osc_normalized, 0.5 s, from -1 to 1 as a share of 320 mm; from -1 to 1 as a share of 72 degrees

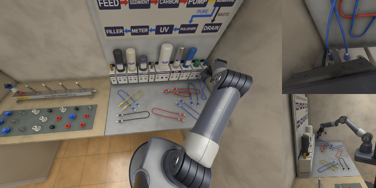R 786 -99 83, 43 -5 -90, -46 85 -27, 24. Base. Head 23 54. Camera 9 182 678, 54 23 -81, 39 -92 0

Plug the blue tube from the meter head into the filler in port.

[-0.001, -0.001, 0.000, 0.000, 0.000, 0.000, 1.00, 0.000, 0.000, 0.000, 0.000, 0.000]
